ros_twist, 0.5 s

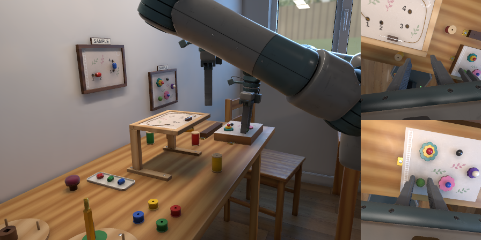R 533 -90 51, 10 3 -99, 29 -96 0, 32. L 525 158 212, 0 0 -100, 63 -77 0, 51. Base. Camera -61 858 380, 70 -67 -25, -70 -72 -3

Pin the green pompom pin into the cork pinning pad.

right_twist: {linear: {x: 0.000, y: 0.000, z: 0.035}, angular: {x: 0.00, y: 0.00, z: 0.00}}
right_gripper: {position: 0.032}
left_twist: {linear: {x: -0.001, y: 0.000, z: 0.001}, angular: {x: 0.00, y: 0.00, z: 0.00}}
left_gripper: {position: 0.051}
cmd_vel: {linear: {x: 0.000, y: 0.000}, angular: {z: 0.000}}
